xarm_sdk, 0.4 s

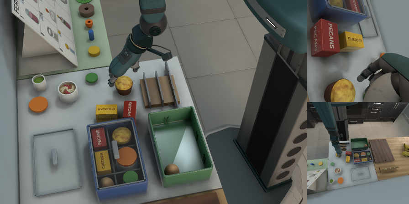R 470 -122 65, -9 -33 -94, 97 20 -17, 49, tips 15 3 124, 15 91 126, 6 43 74. Camera 725 746 1076, -24 -57 -78, -93 38 0
arm.set_servo_cartesian([469.6, -121.7, 65.5, -169.9, 17.4, 104.9])
arm.set_gripper_position(432)
arm.move_thumb(14.6, 3.3, 124.3)
arm.move_index(15.0, 90.7, 125.7)
arm.move_middle(6.2, 43.4, 73.8)

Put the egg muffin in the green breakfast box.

arm.set_servo_cartesian([470.0, -121.0, 37.3, -170.0, 17.4, 104.9])
arm.set_gripper_position(430)
arm.move_thumb(14.7, 3.3, 125.0)
arm.move_index(15.0, 90.8, 125.7)
arm.move_middle(6.3, 43.4, 73.9)
